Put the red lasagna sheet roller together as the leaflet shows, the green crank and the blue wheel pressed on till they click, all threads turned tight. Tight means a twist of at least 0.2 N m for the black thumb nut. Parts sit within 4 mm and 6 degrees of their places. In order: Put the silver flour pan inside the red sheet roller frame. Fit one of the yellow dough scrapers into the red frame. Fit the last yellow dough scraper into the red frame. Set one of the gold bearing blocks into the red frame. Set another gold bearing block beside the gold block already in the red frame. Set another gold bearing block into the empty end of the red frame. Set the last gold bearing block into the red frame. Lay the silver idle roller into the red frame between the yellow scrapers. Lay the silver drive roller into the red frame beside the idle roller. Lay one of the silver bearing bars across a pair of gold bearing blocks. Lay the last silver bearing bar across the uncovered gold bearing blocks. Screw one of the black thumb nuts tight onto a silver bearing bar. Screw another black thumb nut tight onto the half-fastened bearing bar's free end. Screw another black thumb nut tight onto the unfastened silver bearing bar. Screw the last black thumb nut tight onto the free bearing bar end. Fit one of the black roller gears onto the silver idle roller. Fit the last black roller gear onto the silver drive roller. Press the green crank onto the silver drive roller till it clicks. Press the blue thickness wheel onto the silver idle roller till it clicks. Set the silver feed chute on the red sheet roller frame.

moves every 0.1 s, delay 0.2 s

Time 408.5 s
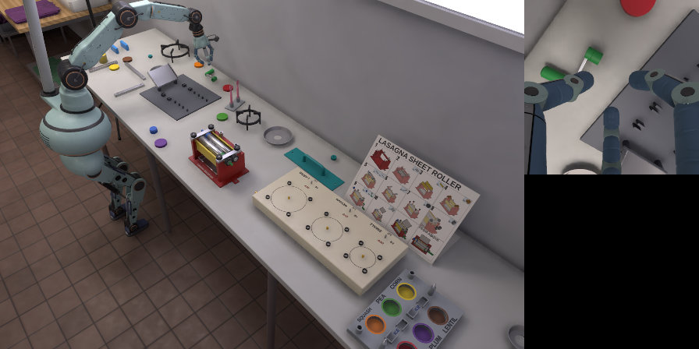C544 R424776768520598495439508421041t500471647i525514647m475514647e338697729

R526514513
R527529513
R520539510
R510538505
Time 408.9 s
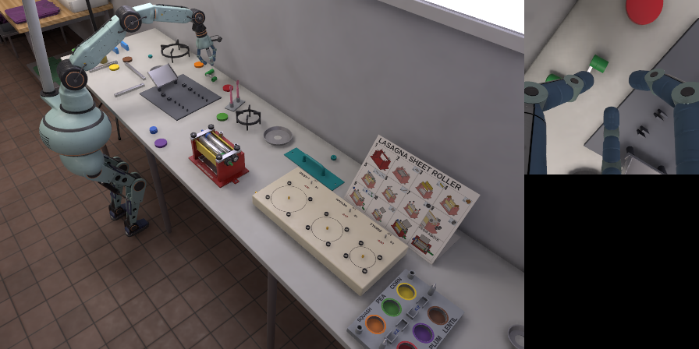C544 R429779771520598494439508421041t500471647i525514647m475514647e343705731

R503531502501500499500
R501517500
R500506500
hold
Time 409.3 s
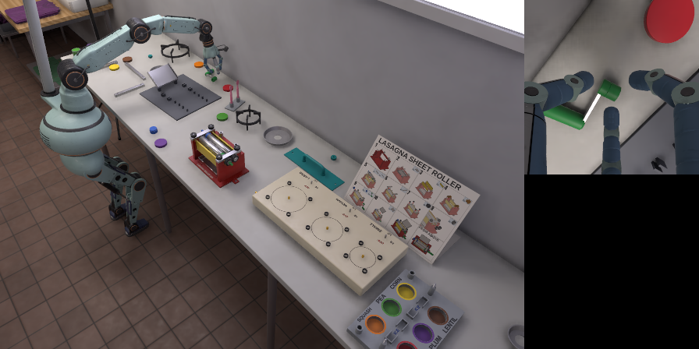C544 R435795773520598495439508421041t500471647i525514647m475514647e348718734

hold
hold
hold
R496503503
R492507505
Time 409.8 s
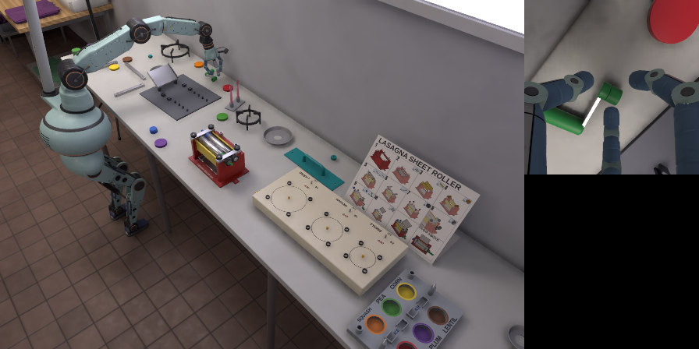C544 R435796773520598495439509421041t500471647i525514647m475514647e348718734

R491510506
R493512505
R496513503
R499513501
